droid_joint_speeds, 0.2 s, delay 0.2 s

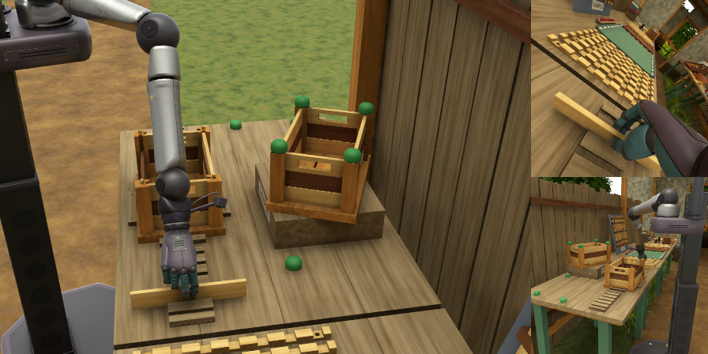R joints 52 104 -36 55 29 1 38, 207 -596 47, 0 -1 -100, -25 -97 1, 6, tips 15 36 125, 25 56 126, 6 57 125, -10 40 65, -21 39 58. Torso joints 997. Base. Camera -93 -1647 977, 36 78 -51, 91 -42 1

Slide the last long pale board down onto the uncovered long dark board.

[0.00, -0.16, 0.09, 0.17, -0.06, -0.04, -0.07, 1.00, 0.000, 0.000, 0.000, 0.000, 0.000, 0.000, 0.000, 0.000, 0.000, 0.000, 0.000, -0.007, 0.004, 0.005, -0.009, 0.000, 0.000, 0.000, 0.00]
